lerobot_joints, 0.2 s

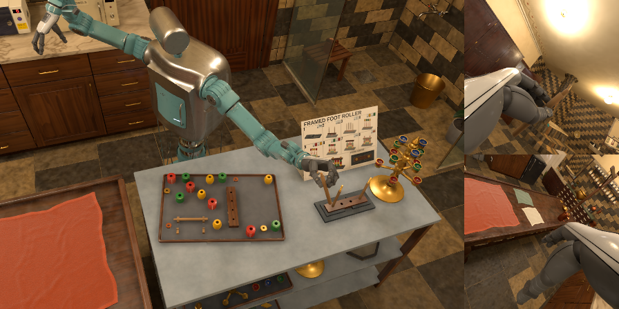R joints 123 58 -55 93 84 -115 31, 445 -363 1315, 0 0 -100, 100 0 0, 96, tips 15 -12 123, 21 106 124, 4 106 125. L joints 0 61 68 85 -5 -32 106, 293 870 1325, 81 58 11, 57 -71 -41, 7, tips 15 -36 125, 24 -58 125, 7 -58 126. Torso joints 290. Base. Camera 1091 1070 2281, -54 -38 -75, -64 77 7
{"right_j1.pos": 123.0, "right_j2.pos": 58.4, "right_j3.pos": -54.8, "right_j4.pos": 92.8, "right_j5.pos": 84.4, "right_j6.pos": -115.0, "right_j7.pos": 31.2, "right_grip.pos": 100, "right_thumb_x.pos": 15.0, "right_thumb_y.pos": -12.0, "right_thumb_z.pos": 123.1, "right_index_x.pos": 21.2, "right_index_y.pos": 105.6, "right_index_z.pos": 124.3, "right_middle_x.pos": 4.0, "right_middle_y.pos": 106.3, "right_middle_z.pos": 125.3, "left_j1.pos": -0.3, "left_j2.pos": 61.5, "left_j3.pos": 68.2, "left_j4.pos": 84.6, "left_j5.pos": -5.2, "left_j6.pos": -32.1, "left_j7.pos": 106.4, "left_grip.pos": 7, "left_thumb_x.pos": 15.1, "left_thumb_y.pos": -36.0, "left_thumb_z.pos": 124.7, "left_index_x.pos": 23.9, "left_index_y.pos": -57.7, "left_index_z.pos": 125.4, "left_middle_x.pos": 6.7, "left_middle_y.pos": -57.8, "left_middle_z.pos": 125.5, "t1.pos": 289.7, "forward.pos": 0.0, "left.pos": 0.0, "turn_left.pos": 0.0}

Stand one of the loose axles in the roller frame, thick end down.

{"right_j1.pos": 122.9, "right_j2.pos": 58.4, "right_j3.pos": -54.8, "right_j4.pos": 92.8, "right_j5.pos": 84.4, "right_j6.pos": -114.9, "right_j7.pos": 31.2, "right_grip.pos": 100, "right_thumb_x.pos": 15.0, "right_thumb_y.pos": -12.0, "right_thumb_z.pos": 123.1, "right_index_x.pos": 21.2, "right_index_y.pos": 105.6, "right_index_z.pos": 124.3, "right_middle_x.pos": 4.0, "right_middle_y.pos": 106.3, "right_middle_z.pos": 125.3, "left_j1.pos": 2.1, "left_j2.pos": 57.6, "left_j3.pos": 73.6, "left_j4.pos": 84.0, "left_j5.pos": -8.9, "left_j6.pos": -30.9, "left_j7.pos": 105.0, "left_grip.pos": 0, "left_thumb_x.pos": 17.0, "left_thumb_y.pos": -51.7, "left_thumb_z.pos": 119.5, "left_index_x.pos": 22.9, "left_index_y.pos": -50.2, "left_index_z.pos": 123.4, "left_middle_x.pos": 6.0, "left_middle_y.pos": -50.3, "left_middle_z.pos": 122.3, "t1.pos": 290.1, "forward.pos": 0.0, "left.pos": 0.1, "turn_left.pos": 0.0}
